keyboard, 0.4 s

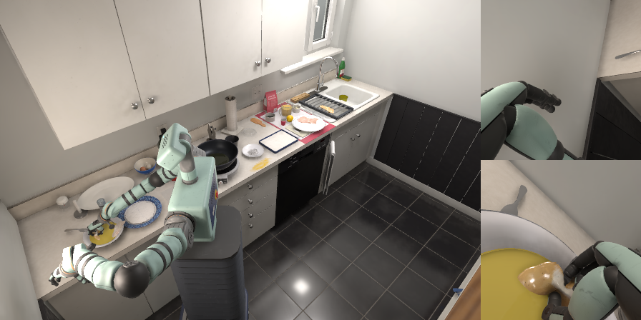R -847 1308 1004, -19 98 -5, -94 -19 -29, 0, tips 15 26 91, 17 38 90, 6 38 53. L -654 990 556, 0 100 0, 100 0 -3, 81, tips 13 10 103, 18 -89 104, 3 -89 105. Base. Camera 1322, -2 62 78, 100 3 0

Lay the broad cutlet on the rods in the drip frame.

R> a16 r42 s4 j1
